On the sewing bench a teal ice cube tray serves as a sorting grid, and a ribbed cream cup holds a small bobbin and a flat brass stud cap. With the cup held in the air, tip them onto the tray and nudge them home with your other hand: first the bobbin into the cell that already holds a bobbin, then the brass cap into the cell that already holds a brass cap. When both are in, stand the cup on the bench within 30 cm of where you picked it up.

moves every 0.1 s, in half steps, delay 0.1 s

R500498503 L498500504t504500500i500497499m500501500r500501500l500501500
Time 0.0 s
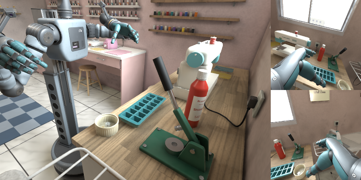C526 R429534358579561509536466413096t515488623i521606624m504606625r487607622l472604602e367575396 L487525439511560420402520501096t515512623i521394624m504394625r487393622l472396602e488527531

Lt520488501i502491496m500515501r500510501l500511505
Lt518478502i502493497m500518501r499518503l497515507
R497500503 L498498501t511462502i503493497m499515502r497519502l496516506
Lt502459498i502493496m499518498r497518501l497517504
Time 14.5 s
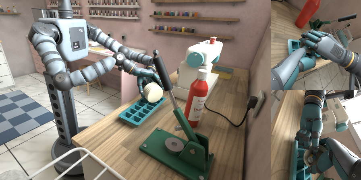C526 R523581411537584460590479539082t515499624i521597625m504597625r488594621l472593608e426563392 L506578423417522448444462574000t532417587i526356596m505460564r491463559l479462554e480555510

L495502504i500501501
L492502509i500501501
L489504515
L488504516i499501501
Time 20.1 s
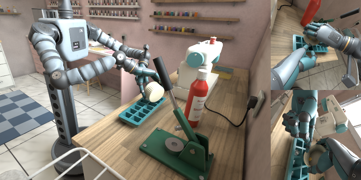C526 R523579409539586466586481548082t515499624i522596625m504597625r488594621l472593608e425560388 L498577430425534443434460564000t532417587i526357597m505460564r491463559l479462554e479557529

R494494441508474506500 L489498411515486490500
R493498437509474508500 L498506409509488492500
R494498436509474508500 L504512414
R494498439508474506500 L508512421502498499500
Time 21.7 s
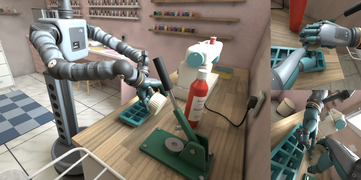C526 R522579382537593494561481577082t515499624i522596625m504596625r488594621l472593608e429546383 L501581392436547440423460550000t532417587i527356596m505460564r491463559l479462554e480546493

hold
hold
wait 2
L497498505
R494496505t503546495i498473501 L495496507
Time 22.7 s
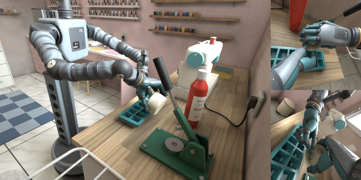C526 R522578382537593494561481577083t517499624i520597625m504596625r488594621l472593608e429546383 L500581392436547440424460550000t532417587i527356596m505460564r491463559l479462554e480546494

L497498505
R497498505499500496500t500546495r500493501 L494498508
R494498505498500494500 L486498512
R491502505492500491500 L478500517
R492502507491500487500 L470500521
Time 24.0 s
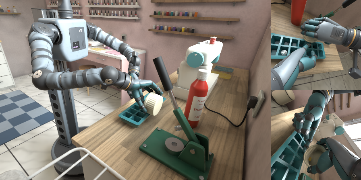C526 R519581384559578479556479580082t515499624i521596625m504596625r488594622l472593608e415557379 L490585400436547440423460550000t532417587i527356596m505460564r491463559l479462554e482550507

R492500507494500490500 L497502503
R494498508494500490500
R492498507492500491500
R492498507492500491500
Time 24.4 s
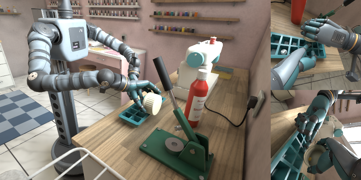C526 R518582384564573476554479581082t515499624i521596625m504596625r488594622l472593608e410558378 L490586400436547440423460550000t532417587i527356596m505460564r491463559l479462554e482550506

R494496505494500490500
R494498505494500490500
R492498507492500491500
R492500507492500491500t499546495
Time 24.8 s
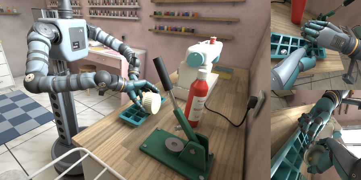C526 R517581385570566472552479583082t515499624i521596625m504596625r488594622l472593608e407560378 L490586400436547440423460550000t532417587i527356596m505460564r491463559l479462554e482550506

R495498507495500491500
R495500507495500491500
R495498507495500494500
R495498504497500497500
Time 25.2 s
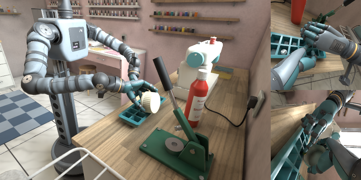C526 R517581386574560469551480583082t515499624i521596625m504596625r488594622l472593608e404561379 L490586400436547440423460550000t532417587i527356596m505460564r491463559l479462554e482550506

hold
R497498503499500498500
hold
hold
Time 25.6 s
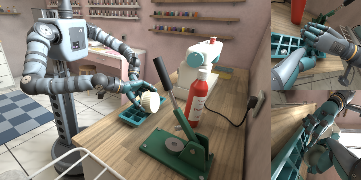C526 R516581386575558468551480584082t514499624i521596625m504596625r488594622l472593608e403562379 L490586400436547440423460550000t532417587i527356596m505460564r491463559l479462554e482550506

hold
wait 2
R498492504501502502500 L493496514e505492509
R498486504504506505500 L488492526502500499500e510488523
R497476503508512509500 L485480537503502495500
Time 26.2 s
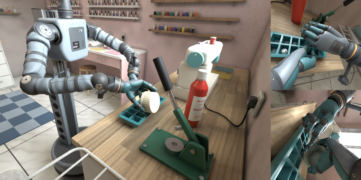C526 R516581386575558468551480583082t514499624i521596625m504596625r488594622l472593608e404561379 L489586401436547440423460550000t532417587i527356596m505460564r491463559l479462554e482550508

R496470501509518513500 L483468541503506492500
R493468498513522515500t501546495m500485500 L484456540507512486500
R492470497517524517500 L489444536508516482500
R489474494517526517500 L494436529510520478500
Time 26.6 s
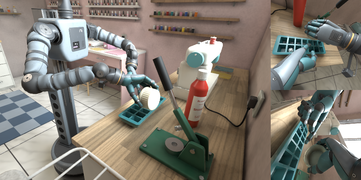C526 R515575385562569464566479573082t514499624i521596625m504596625r488594622l472593608e406560378 L486578410437555446423464553000t532417587i527356596m505460564r491463559l479462554e485545516

R489478494519526515500 L497434521513522475500
R485484492519526515500 L498438515512520477500
R482486492520526514500 L496448514507516481500
R481488493522526513500 L496462511507512486500
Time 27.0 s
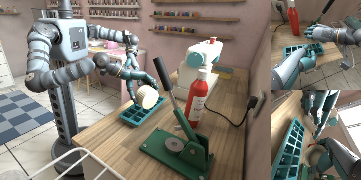C526 R512572383545582464581479555082t514499624i521596625m504596625r488594622l472593608e409558378 L486565415441570460426473561000t532417587i527356596m505460564r491463559l479462554e488534516

R479488491520526511500 L499476508503508492500
R478490487520526511500 L498488504
R477492486522524510500t502546495r500494500 L498496504
R475494487524524509500 L498498504500500500500
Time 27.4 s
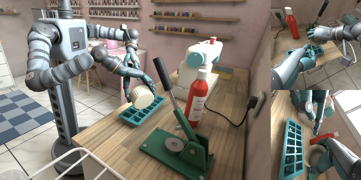C526 R507570380531591471592479533082t514499624i521596625m504596625r488594622l472593608e410557378 L486561416443574465428475565000t532417587i527356596m505460564r491463559l479462554e489530516

R473496487524526509500
R471496485522526507500
R471496485524526506500
R471498485524526503500
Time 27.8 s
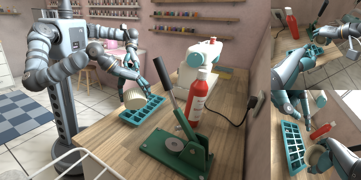C526 R501570377522596482597481514082t515499624i521596625m504596625r487594622l472593608e408557377 L486560416443574465428475565000t532417587i527356596m505460564r491463559l479462554e489530516

R471500485524524503500
R470500487524524503500
R470502487524526500500
R471502485524526497500
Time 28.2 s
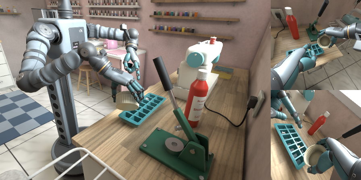C526 R494571373517599499598483488082t515499624i521596625m504596625r487594622l472593608e404557376 L486560416443574465428475564000t532417587i527356596m505460564r491463559l479462554e489530516

R470504484524526497500
R470504487524524497500
R470506487524524497500
R471506488523526496500
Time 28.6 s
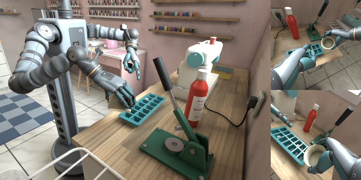C526 R489572371520597512594485468082t515499624i521596625m504596625r487594622l472593608e396559375 L486560416443574465428475564000t532417587i527356596m505460564r491463559l479462554e489530516

R472508490523526493500
R474508488522526492500
R474510488522526492500
R476512491523524490500
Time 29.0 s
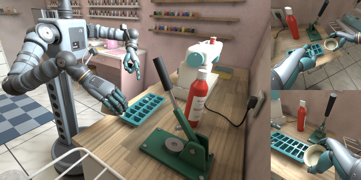C526 R482574367530592526583488445082t515499624i521596625m504596625r487594622l472593608e388562377 L486560416443574465428475564000t532417587i527356596m505460564r491463559l479462554e489530516

R478512493522524489500
R479512494521526487500
R480512496519526486500
R483514496519524486500
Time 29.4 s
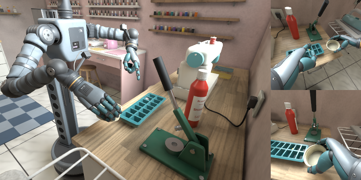C526 R478577366545583534569492428082t515499624i521596625m504596625r487594622l472593608e381568382 L486560416443574465428475564000t532417587i527356596m505460564r491463559l479462554e489530516

R485514498519526486500
R489516499518526484500t503546495r500493500
R490520501515524484500
R491528502514520485500
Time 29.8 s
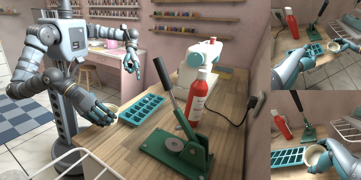C526 R476580365559572536555496417082t515499624i521596625m504596625r487594622l472593608e377575391 L486560416443574465428475564000t532417587i527356596m505460564r491463559l479462554e489530516

R493536501511516488500
R496542501506512492500
R497538503503508495500
R498530504
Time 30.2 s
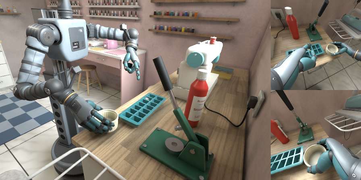C526 R476589364571563533543499410082t515499624i521596625m504596625r487594622l472593608e375581401 L486561416443574465428475564000t532417587i527356596m505460564r491463559l479462554e489530516

R500520503
R500510503
R498504501
hold
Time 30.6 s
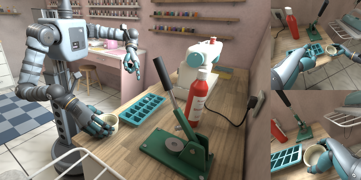C526 R476593364571562532542499409082t515499624i521596625m504596625r487594622l472593608e374583404 L486561416443574465428475564000t532417587i527356596m505460564r491463559l479462554e489530516

R497500503
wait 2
R500500503
hold
L500500500
Rt500546494r501493500
hold
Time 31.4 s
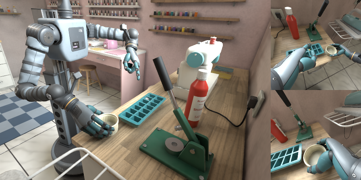C526 R476593364571562532542498409082t516499624i521596625m504596625r487594622l472593608e374583404 L486561416443574465428475564000t532417587i527356596m505460564r491463559l479462554e489530516

hold
Rt500524500i500486501m500493500r500497500
Rt500499500i500499500m500499500r499500500
Ri500501500m500501500r500501500l500501500
Rt500498500i500501500m500501500r500501500l500502499
Rt500499500i500501500m500502500r500502500l500503499
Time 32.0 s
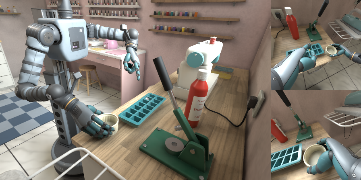C526 R476593364571563532542499409085t516497624i521598625m504597625r487595621l472593608e374583404 L486561416443574465428475565000t532417587i527356596m505460564r491463559l479462554e489530515

Rt500499500i500502500m500503500r500503500l500503499
Rt499493499i500506500m500508500r500509500l499510495
Rt499491499i500506500r500510500l500511494
Rt499494499l500508496
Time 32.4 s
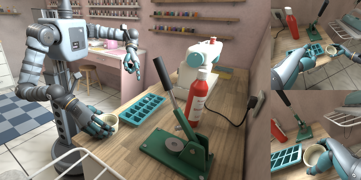C526 R476593364571563532542499409094t516493624i521602625m504601625r487599622l472597606e374583404 L486561416443574465428475564000t532417587i527356596m505460564r491463559l479462554e489530516

hold
hold
hold
R496496501t502501501
R492492499t501501501
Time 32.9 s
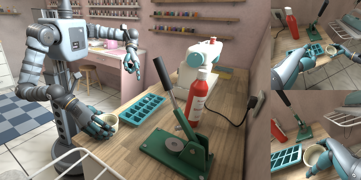C526 R476593364571563532542499409096t515487622i521606624m504606625r487606622l472605602e374583404 L486561416443574465428475564000t532417587i527356596m505460564r491463559l479462554e489530516

R486484496
R478474493t499500500
R472464490
R468458488
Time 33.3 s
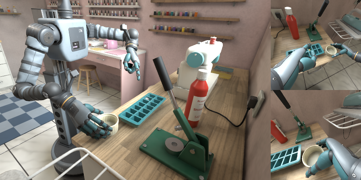C526 R473591363571563532542499409096t516487623i521605624m504606625r487606622l472605602e372581402 L486561416443574465428475564000t532417587i527356596m505460564r491463559l479462554e489530516

R468450488
R474442491e485476471
R482440495
R489444499
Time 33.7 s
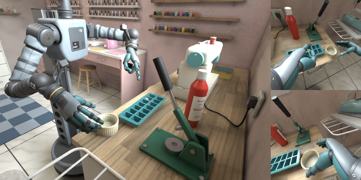C526 R466579360571563532542499409096t515488623i521605624m504606625r487606622l472605602e368577398 L486561416443574465428475565000t532417587i527356596m505460564r491463559l479462554e489530516

R496454501
R498466501
R498480501
R497492503
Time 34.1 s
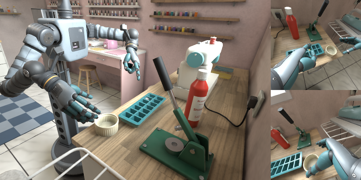C526 R465569360571563532542499409096t515488623i521605624m504606625r487606622l472605602e368574393 L486561416443574465428475564000t532417587i527356596m505460564r491463559l479462554e489530516

hold
hold
R500500503
hold
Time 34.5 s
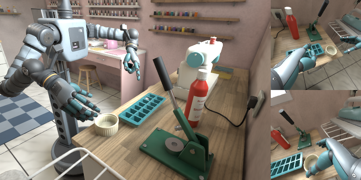C526 R465568360571563532542499409096t515488623i521605624m504606625r487606622l472605602e368574393 L486561416443574465428475564000t532417587i527356596m505460564r491463559l479462554e489530516

hold
hold
hold
hold
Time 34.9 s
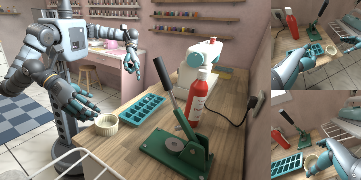C526 R465568360571563532542499409096t515488623i521605624m504606625r487606622l472605602e368574393 L486561416443574465428475564000t532417587i527356596m505460564r491463559l479462554e489530516

hold
hold
hold
hold
